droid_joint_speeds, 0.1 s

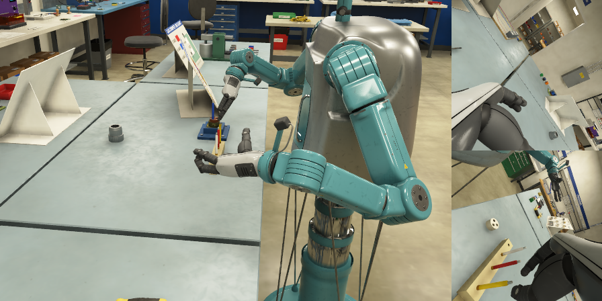R joints 19 45 -17 130 73 -73 -51, 388 -162 129, 38 11 -92, 0 99 12, 9, tips 15 29 125, 15 64 125, 6 43 74. L joints -24 24 53 127 105 -68 57, 332 354 249, 36 -93 5, -87 -32 38, 96, tips 15 12 123, 21 -106 124, 4 -106 125. Torso joints 363. Base. Camera 251 1213 619, 8 -91 -41, -100 -10 2

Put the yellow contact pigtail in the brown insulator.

[-0.11, -0.03, -0.06, -0.08, -0.09, 0.11, -0.12, 0.91, 0.000, 0.000, 0.000, 0.000, 0.000, 0.000, 0.000, 0.000, 0.000, 0.00, 0.00, 0.00, 0.00, 0.00, 0.00, 0.00, 0.00, 0.000, 0.000, 0.000, 0.000, 0.000, 0.000, 0.000, 0.000, 0.000, 0.000, 0.000, 0.000, 0.00]
